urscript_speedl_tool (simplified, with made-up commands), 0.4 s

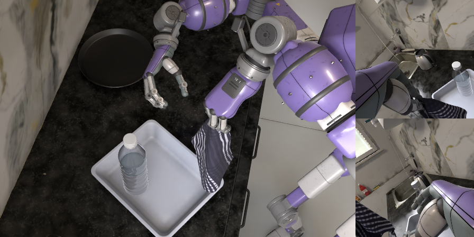R 5 1007 699, 50 39 -77, -84 -1 -55, 46, tips 15 16 125, 21 77 125, 4 77 126, -13 77 122. L 99 857 540, 0 100 1, 73 -1 68, 0, tips 15 -38 125, 22 -50 126, 4 -49 126, -12 -47 122. Camera 1259, 1 85 53, 100 -2 0

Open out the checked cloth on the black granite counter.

right: speedl(in_tool([0.000, 0.000, 0.000, 0.00, 0.00, 0.00]), a=5)
right: rq_move(134)
right: set_thumb([0.000, 0.000, 0.000])
right: set_index([0.000, 0.000, 0.000])
right: set_middle([0.000, 0.000, 0.000])
right: set_ring([0.000, 0.000, 0.000])
left: speedl(in_tool([0.000, 0.000, 0.000, 0.00, 0.00, 0.00]), a=5)
left: rq_move(255)
left: set_thumb([0.000, 0.000, 0.000])
left: set_index([0.000, 0.000, 0.000])
left: set_middle([0.000, 0.000, 0.000])
left: set_ring([0.000, 0.000, 0.000])
